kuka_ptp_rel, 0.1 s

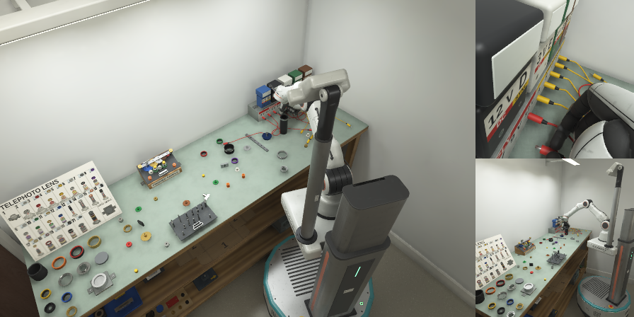R joints 0 49 77 -58 41 100, 841 -75 842, 26 17 -95, 35 -93 -7, 0, tips 24 51 155, 26 76 158, 9 64 89, -14 62 79, -31 59 72. Torso joints 513. Base. Camera -673 519 2110, 69 -12 -72, -23 -97 -7

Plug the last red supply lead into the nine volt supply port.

PTP_REL {A1 -0.28, A2 1.15, A3 -2.29, A4 0.61, A5 1.44, A6 -1.34}
SET_thumb({thumb_x 0.2, thumb_y 1.7, thumb_z -0.8})
SET_index({index_x 0.9, index_y -1.8, index_z -0.6})
